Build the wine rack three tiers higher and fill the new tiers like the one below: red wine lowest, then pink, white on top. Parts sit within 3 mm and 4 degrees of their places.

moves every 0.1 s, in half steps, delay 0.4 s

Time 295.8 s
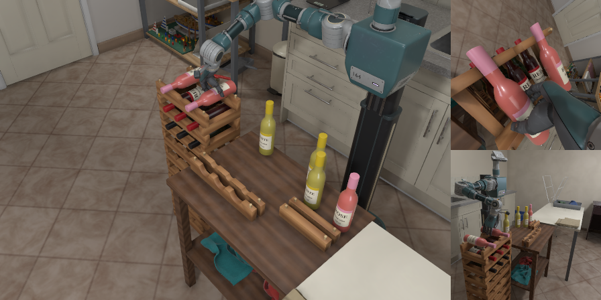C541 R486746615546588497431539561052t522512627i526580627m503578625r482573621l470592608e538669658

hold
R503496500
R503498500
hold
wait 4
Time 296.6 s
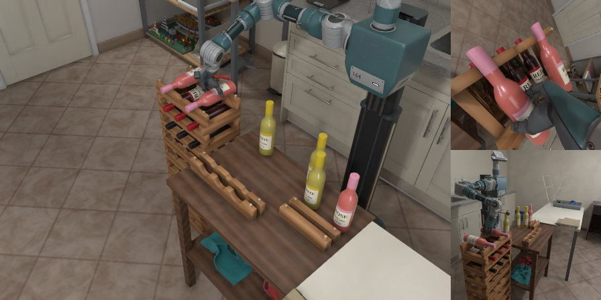C541 R486746615546589497431539561052t522512627i526580627m503578625r482573621l470592608e538669658

Rt496497498i501510500m500512500r498514500l503498501
Rt496493497i501515499m500514500r499516501
Rt496493497i501517498m500514500r500517501
R503502500t498495498i501506499m500506500r498514499
Ri497496500m500498500r502503499l502500500
Ri496492501m501496500r504498500
Ri495494500m501496500r505496501
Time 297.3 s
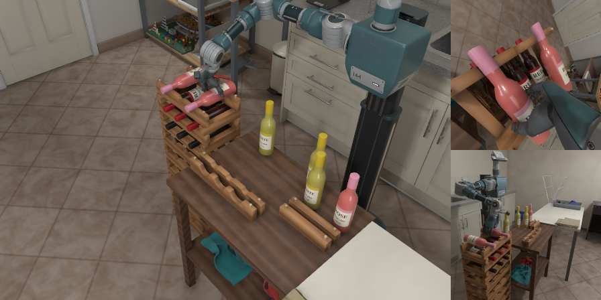C541 R486746615546589497431539561062t519511626i527588627m503587626r482582621l470591609e538669658

R503498500
Rr502499500
Rr501499500
hold
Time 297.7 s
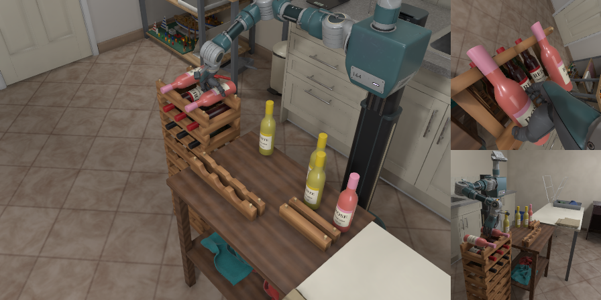C541 R486746615546589496431539561070t517506624i524591626m503590625r484592621l472590609e538669658

hold
R499474504t498497501i499503500m500503500r500503500l500503499
R496448510499498501500
R496426510496490504500
R499416507494480508500
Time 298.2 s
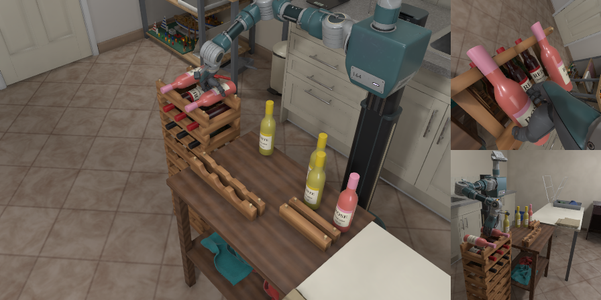C541 R486746615546589496431539561067t517506624i522588626m504588625r487589622l472590609e538669658

R506418497492472511500
R514428486489466511500
R525440474484464510500
R531448466484466510500
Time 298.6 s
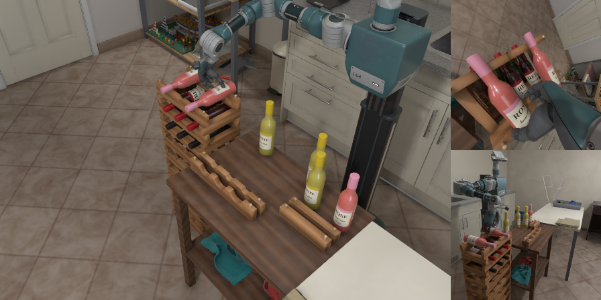C541 R484735617544590497427538557073t516503624i521591626m504591625r487592622l472593608e541668661

R535456459483466509500e528502520
R539464452482466507500e525506517
R547472448483466506500e523506514
R549476442483466506500
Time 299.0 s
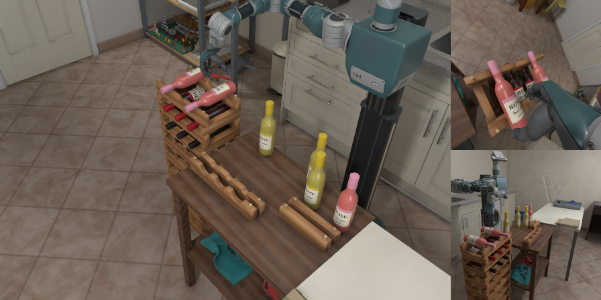C541 R487720613537593499412535533073t516503625i521591626m504591625r487592622l472593608e548666666

R552480439482466504500
R554486435482466501500
R556490432482466499500
R556492429482466499500
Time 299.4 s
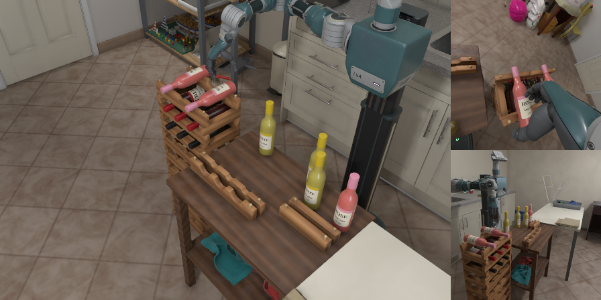C541 R496713603532595496405532505073t516503625i521591626m504591625r487592622l472593608e553666670

R559494426480466497500
R561494425480466497500
R561496425482466496500
R559498423483466494500
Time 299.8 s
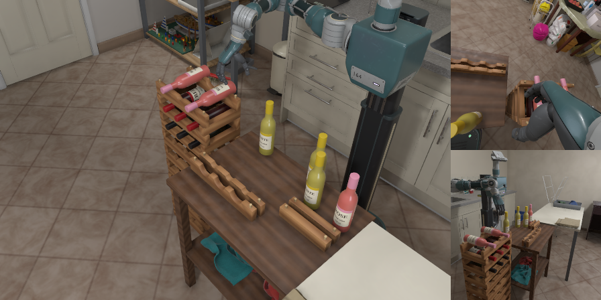C541 R507710588532594492407530477073t516503625i521591626m504591625r487592622l472593608e555666671

R559498423482466493500
R561496422482466493500
R559496421483466492500
R559496421484466490500
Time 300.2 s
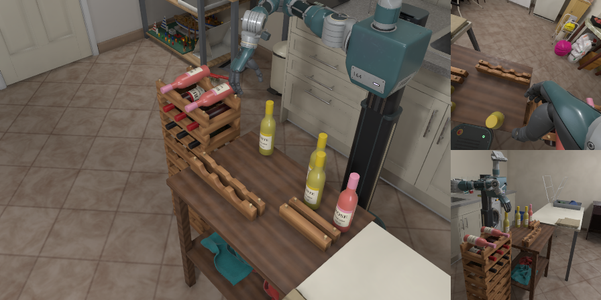C541 R520709572537592488418527450073t516503625i521591626m504591625r487592622l472593608e552666669

R558498422484466490500
R558498422484466490500
R559496421486466489500e440504435
R559496418486466489500e442502425
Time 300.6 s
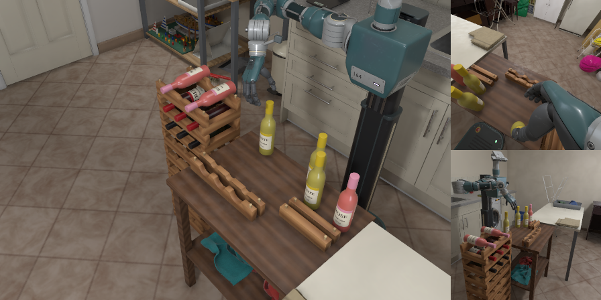C541 R532708555546588487435523427073t516503625i521591626m504591625r487592622l472593608e542667662

R559498418489466489500e443504418
R558498419490466487500e447508411
R559498418489466486500
R559498418489466486500
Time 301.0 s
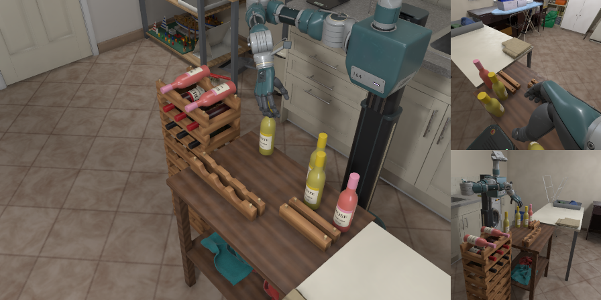C541 R545708538555583492458519411073t516503625i521591626m504591625r487592622l472593608e529668649

R559498418491466486500
R559498418491466486500
R561498416493466484500
R561498416494466483500e495530377
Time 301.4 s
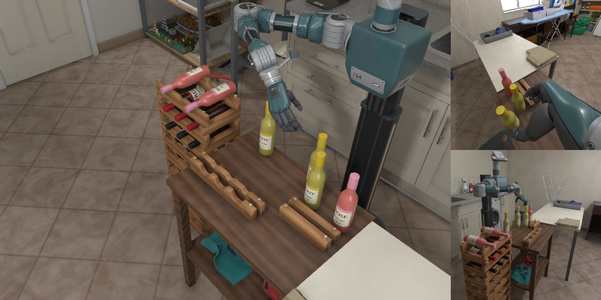C541 R557707521564577501485514402073t516503625i521591626m504591625r487592622l472593608e517670628

R559500418496466484500
R558502419496466484500
R556502421499466484500
R555504422500466483500
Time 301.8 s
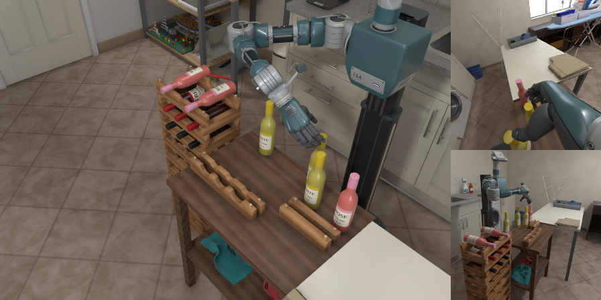C541 R570707503570569515512509401073t516503625i521591626m504591625r487592622l472593608e511676603

R554506424500466483500e553530378
R551510429501468484500e562522384
R544514442504470487500e565516398
R534516457503474489500e562514418
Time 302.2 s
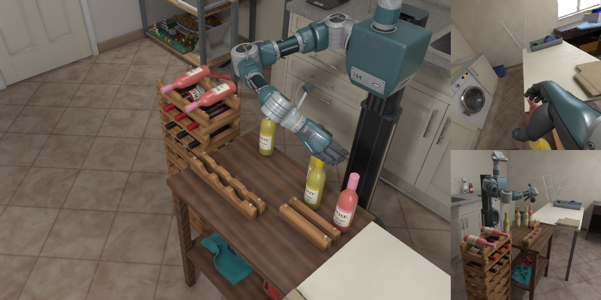C541 R581707486572561533538504408073t516503625i521591626m504591625r487592622l472593608e515684575

R521520476501484493500
R510524490501492496500
R503516500
R501504501
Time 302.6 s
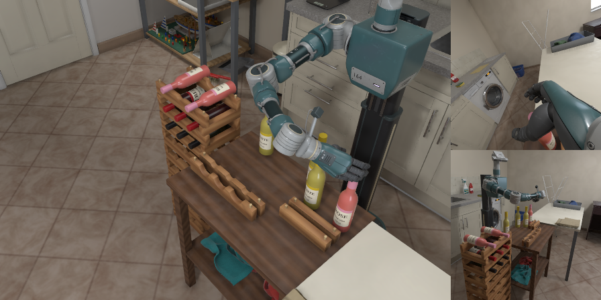C541 R591709472568552551560500420073t516503625i521591626m504591625r487592622l472593608e528689549

hold
hold
hold
hold
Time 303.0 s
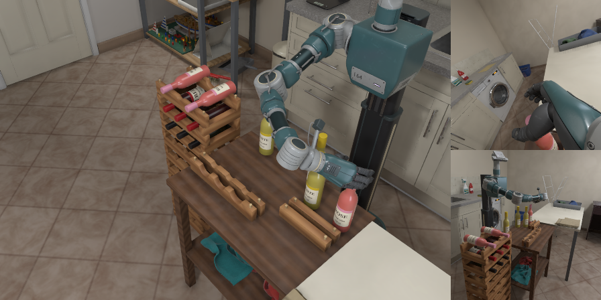C541 R593712470567549555564499424073t515503625i521591626m504591625r487592622l472593608e534692542

hold
R501502501
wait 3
R501520501
R501542501
R504566501
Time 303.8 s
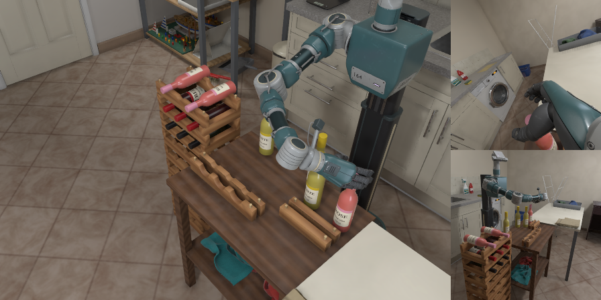C541 R592713470567550555564499423073t515503625i521591626m504591625r487592622l472593608e534692543

R503584500e520532491
R503600500500498500500
R501608501
R503610503
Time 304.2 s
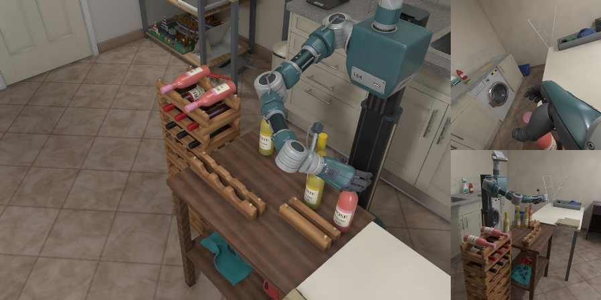C541 R592717470567550555564499423073t515503625i521591626m504591625r487592622l472593608e535694543

R503604503
R504586501
R503566500
R501546501
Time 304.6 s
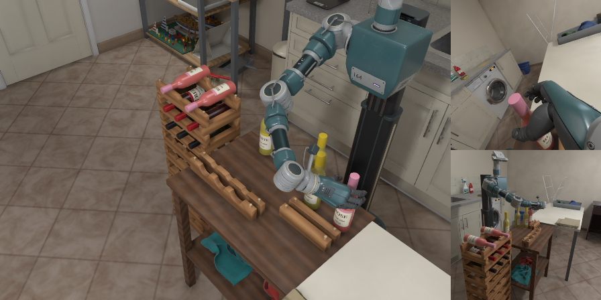C541 R592738470567549556565499424073t515503625i521591626m504591625r487592622l472593608e541703541

R501534501
R501522501
R501512501
R503504503
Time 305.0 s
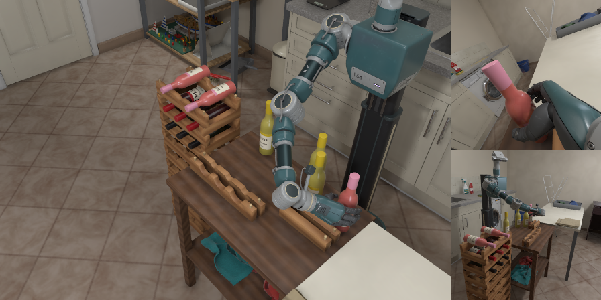C541 R592757470567549556565499424073t515503625i521591626m504591625r487592622l472593608e550710538

hold
R501500501
hold
hold
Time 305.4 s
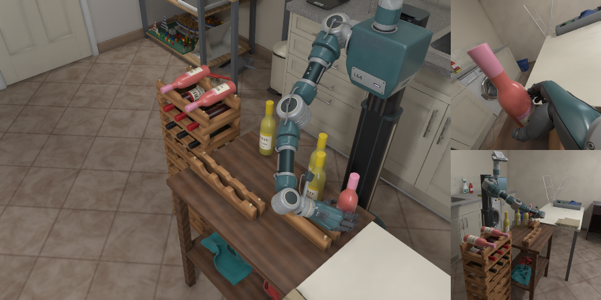C541 R592762470567550556565499424073t515503625i521591626m504591625r487592622l472593608e555711536

hold
hold
hold
R501498504
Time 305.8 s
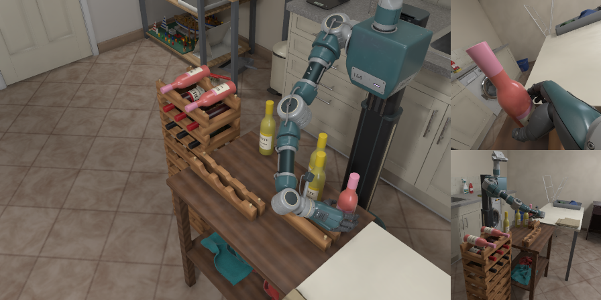C541 R592763470567550556565499424073t515503625i521591626m504591625r487592622l472593608e555711535

hold
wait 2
Rt501508500i500494500m500493500r500493500
Rt503523500i501483500m500487500r500485500
Rt502527501i503491502m499491503r497488502
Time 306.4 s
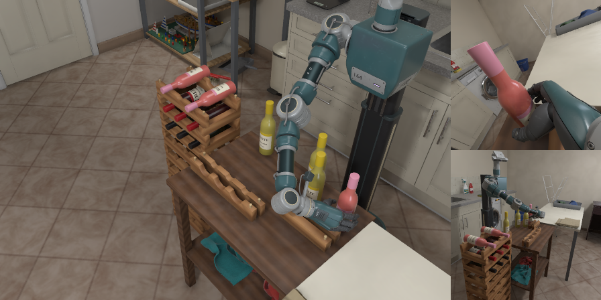C541 R592763470567550556565499424073t515503625i521591626m504591625r487592622l472593608e554712536

Rt503532496i502483498m500484496r498484498
Rt502534494i503483498m500484496r499484497
Rt501535493i502483498m500484496r500484497
Rt499536493r500484496
Ri500487499m500488498r501484496
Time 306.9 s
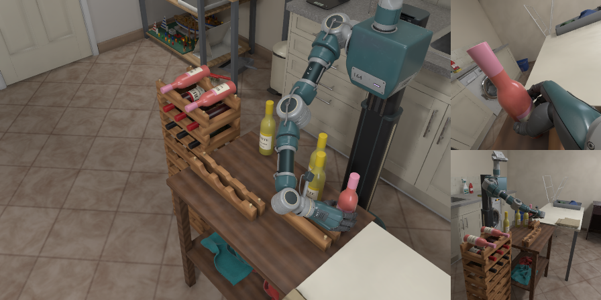C541 R592762470567550556565499424054t517515626i522584627m503584627r486580623l472593608e554712536

Rt499538492
Rt499539492m501490498r502487496
hold
hold
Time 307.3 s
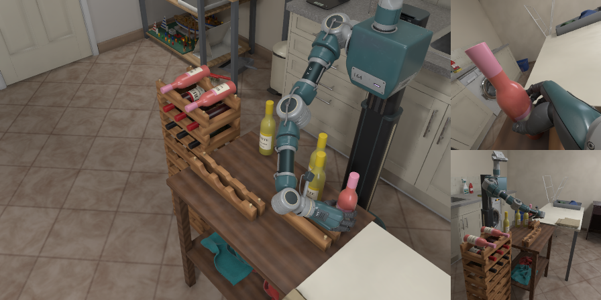C541 R592763470567550556565498424052t519512627i525579626m503579626r484573621l471593608e554712536

R504482501e486488503
R504460501500500500500
R500432500
R494412500497502500500
R489398503499504501500
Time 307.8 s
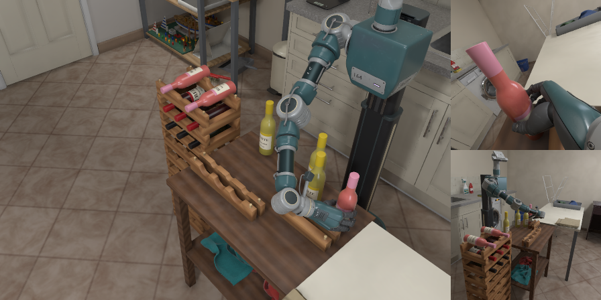C541 R592763471567550555565498424052t519512627i526579627m503579626r484572621l471593608e554712536

R480390503499508501500e441456528
R472390506497510503500e439448533
R462392510496512507500e441448537
R452396514496518507500e442450547
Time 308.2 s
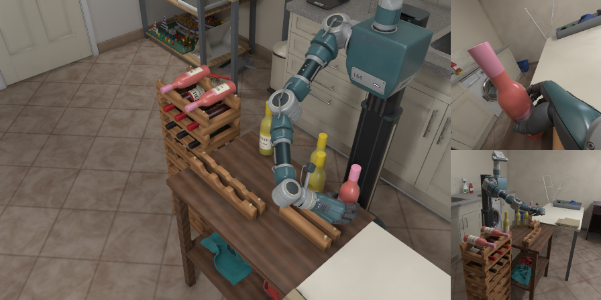C541 R592751470567550555564498424052t518512627i526579627m503579626r483572621l471592608e545708540

R442402516494522508500e444448554
R429414520494526511500e445448564
R422424524493528513500e449452571
R417436527493532516500e455454576
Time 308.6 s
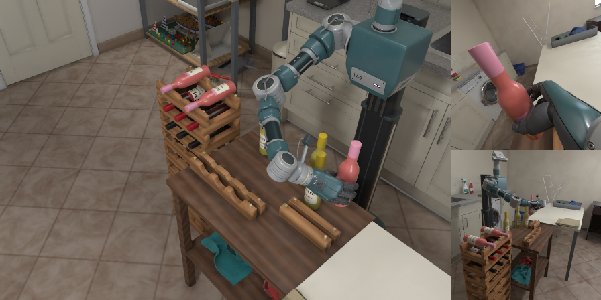C541 R586728472568554549559499419052t518512627i526579627m503579626r483572621l471592608e532698548

R412446528494534517500e462458578
R412460528496534516500e469460576
R414472527497532517500e478466571
R414478527499532518500e483468568
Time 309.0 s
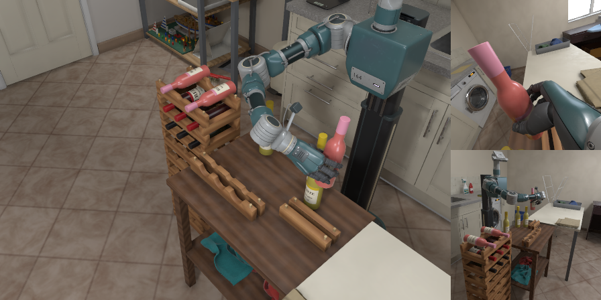C541 R571710475572561533543499410052t518512627i526579627m503579626r483572621l471593608e520687562

R415484528499532518500e487472566
R415490531500532517500e492476565
R415494531501534518500e494476559
R418496531503534520500e497476557
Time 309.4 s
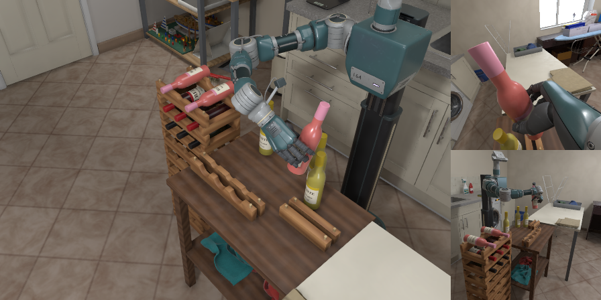C541 R551702481569571513519499402052t518512627i526579627m503579626r483572621l471593608e513678580

R422498533504534518500e500480554
R425496536504532518500e502478549
R428498538506532517500e504478549
R432498543506534517500e506478548
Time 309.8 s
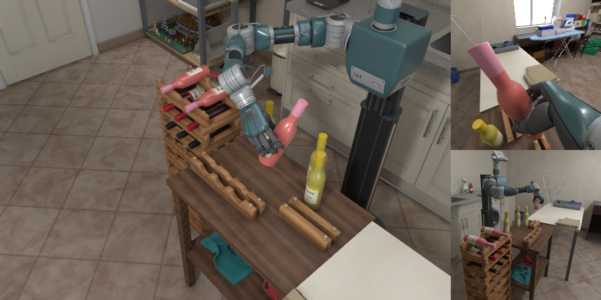C541 R532701487560580497494500400052t518512627i526579627m503579626r483572621l471593608e511672594

R436498547509534517500
R439498550509534517500
R442498552509532517500
R446500557510532516500
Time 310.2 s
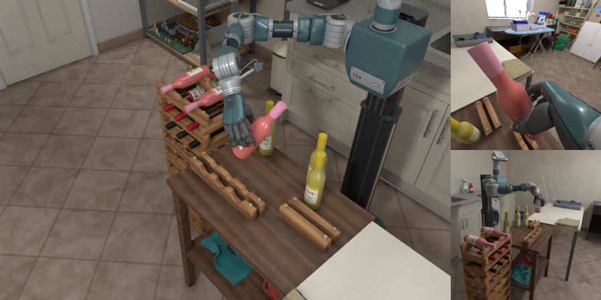C541 R514702494547587486469501405052t519513627i526579627m503579626r483572621l471593608e511668606

R449498560511534514500
R455498562513534513500e511488537
R458500565513532513500e513488538
R461500568513532513500e513494535
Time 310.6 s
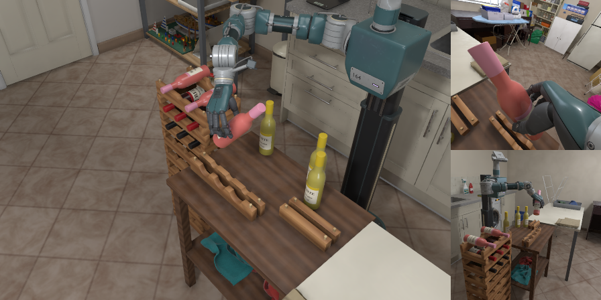C541 R500703505531593482446501416052t519513627i526580627m503579626r483572621l471593608e513664616

R465502572514534511500e513500532
R468500578516534510500e514500534
R472500579517534508500e514496531
R475502582517532508500
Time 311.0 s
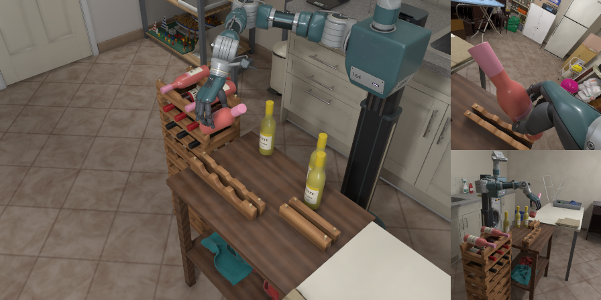C541 R488704519517597484427502432052t519513627i526580627m503579626r484572621l471593608e516662625

R478500585517532508500
R482502592518534507500
R483502593517534506500
R489502596518532504500
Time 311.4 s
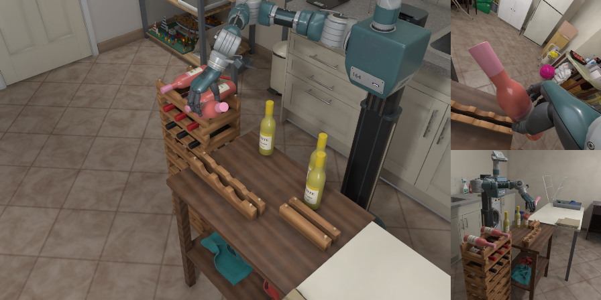C541 R480706536507599492412503453052t520513627i526580627m503579626r484572621l471593608e519662632

R492502599520532503500
R493504600520534503500
R495506602518534501500
R495508602517532500500
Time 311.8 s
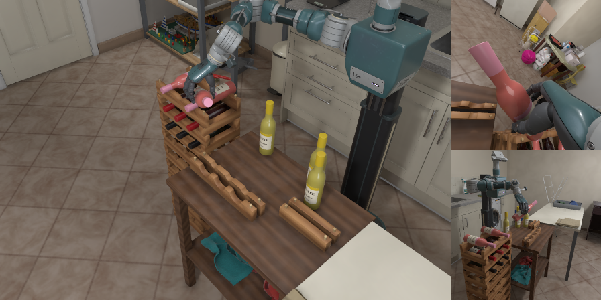C541 R475707556501600503403502477052t520513627i526580627m503579626r484572621l471593608e523663640

R496508600518532499500
R496510598520534497500
R496512595520534497500
R495516593518532496500
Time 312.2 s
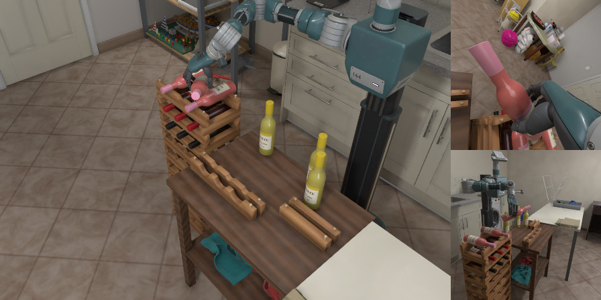C541 R472709578502599517400502503052t520513627i526580627m503579626r484572620l471593608e528665647

R496520589517532494500
R497524585517534494500
R497528579517534494500
R499534572517532491500
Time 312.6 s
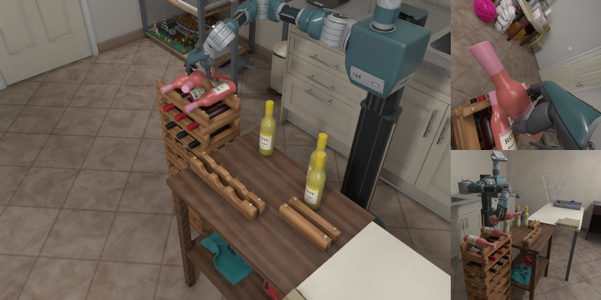C541 R471713600510595529404501528052t521513627i526580627m503579626r484572620l471593608e532667652

R502542564516532490500
R503548548514530491500
R506552531511526491500e477500475
R506548514508518494500e479500476
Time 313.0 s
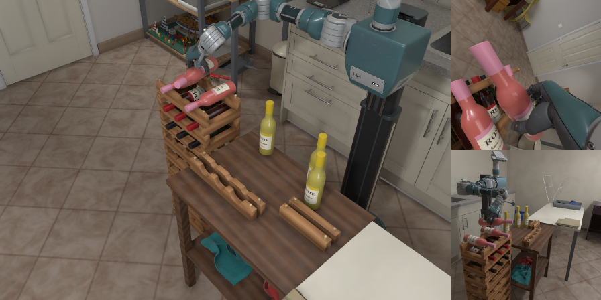C541 R470719620523590536414501551052t521513627i526580627m503579626r484572620l471593608e534668654

R506538503504510499500e483504483
R506518497e490504490
R504500499e496500496
hold
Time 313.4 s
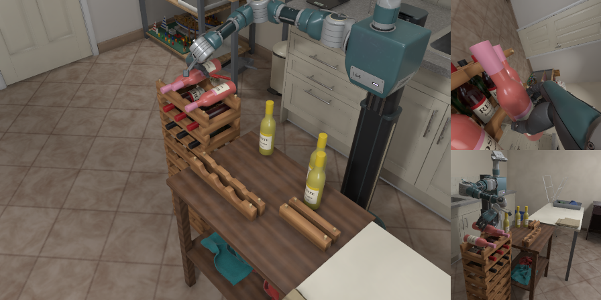C541 R471730631538584538427501569052t521513627i526580627m503579626r484571620l471593608e531669651

hold
hold
hold
hold
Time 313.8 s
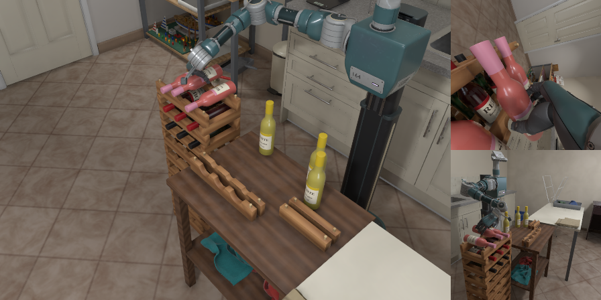C541 R471736631540583538431500572052t522513627i526580627m503579626r484571620l471593608e529669648

R503494497
R504492496
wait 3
R504508499497498503500
R506520497493498507500
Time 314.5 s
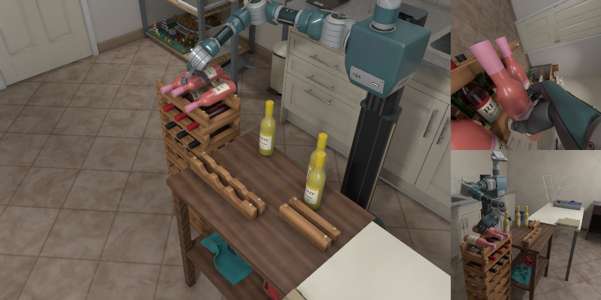C541 R471736631540583538431501572052t522513627i526580627m503579626r484571620l471593608e529669648

R506528500493498507500
R506528500496498507500
R504522499
R503514497
R501508499
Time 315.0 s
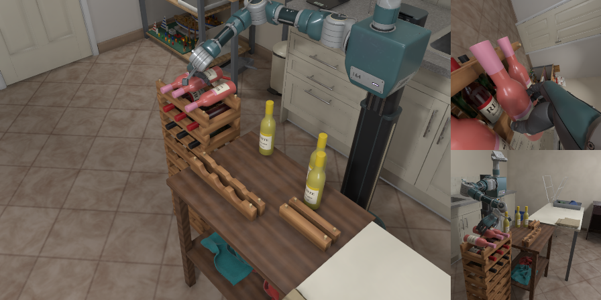C541 R472739631538585537430501571052t522513627i526580627m503579626r484571620l471593608e529669649

R503504500
hold
hold
hold
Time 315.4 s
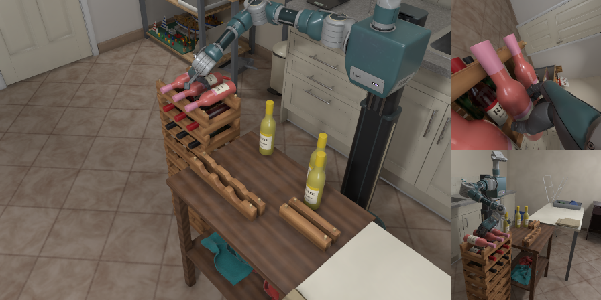C541 R472745631536586536429500571052t522513627i526580627m503579626r484571620l471593608e529670649

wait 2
Rt496498498i501509500m500511500r499513500l502498501
Rt496492497i501513500m500514500r500515501
Rt496491497i502515499m500514500r500517501
R504500501i500505499m500506499r499515499
Ri497497499m500498499r501505500
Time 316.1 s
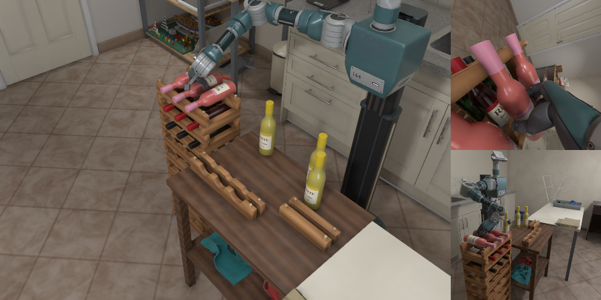C541 R472746631535586536429500571052t522513627i526580627m503579626r484572620l471593608e529670649

Ri495495500m501495500r502499500
Ri495496500m501495500r503496501
hold
Rr502499500
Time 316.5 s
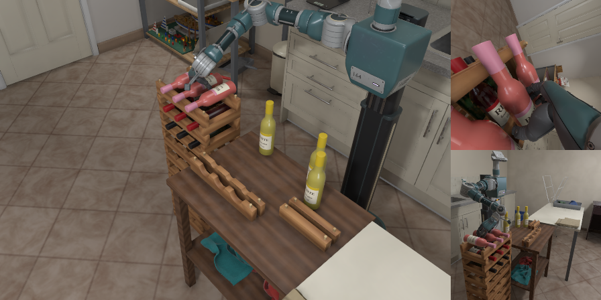C541 R472745630535586536429500571074t518506624i528595626m503594626r484590621l472590609e529670649

Ri499499499
Rr501500500
hold
R503494500
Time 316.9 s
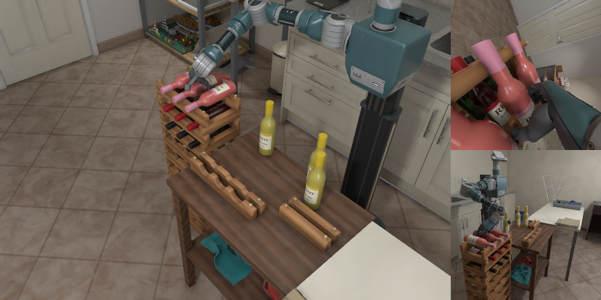C541 R472746631535586536429500571068t517505624i522588626m504588625r487589621l472591609e529670649

R504476499
R507454496
R511438489497494500500
R514432477493486501500
R528444452490480501500
R544460425489474503500
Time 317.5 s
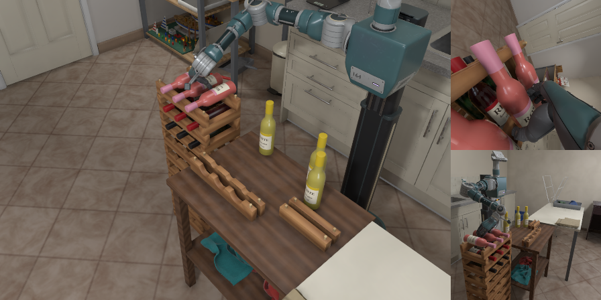C541 R472744631536586536429500571068t517505624i521588625m504588625r488589621l472591609e530670649

R554476407487472501500
R556486401487474501500
R556496401487476501500
R555502402487478499500
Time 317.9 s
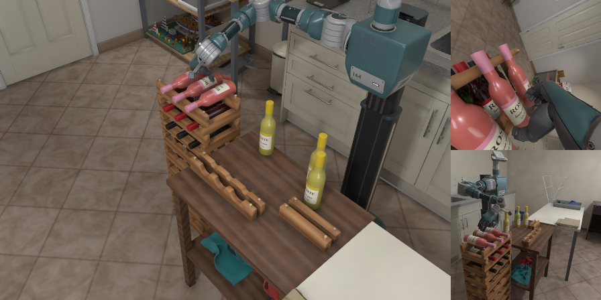C541 R475731625531588535423502564068t517505624i521588625m504588625r488589621l472591609e533669654

R556506404487478499500
R556508404487478499500
R558510402487478499500
R558512402489480497500
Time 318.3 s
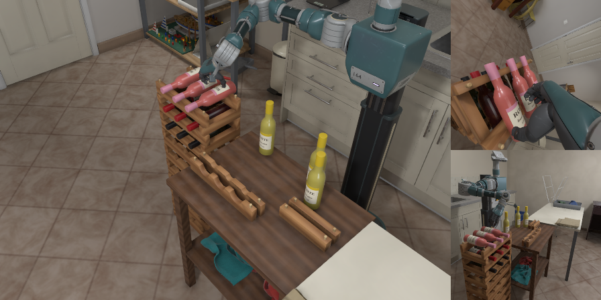C541 R486728604523592532412505547068t517505624i521588625m504588625r488589621l472591609e532668652

R556510404489480497500
R556512404489480497500
R556512404490478496500
R555514402490478496500e466476418
